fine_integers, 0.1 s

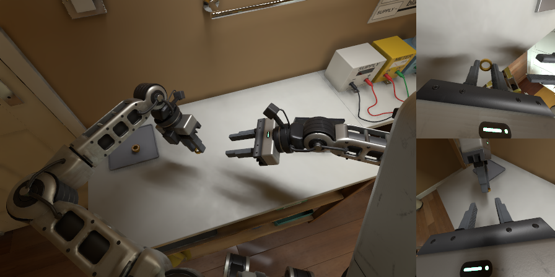R 400 199 167, 0 86 -50, 100 0 0, 41. L 403 303 117, -5 -47 -88, -20 -86 47, 27. Base. Camera 84 174 690, 52 15 -84, 22 -98 -4
40043,19851,16696,-15909,-15819,-9131,4109,40326,30260,11735,26316,-2867,20,2673,0,0,0

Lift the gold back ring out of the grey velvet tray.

39955,22049,15338,-15829,-15878,-9068,4109,40177,28328,12125,26254,-794,-45,14,-16,-1,0
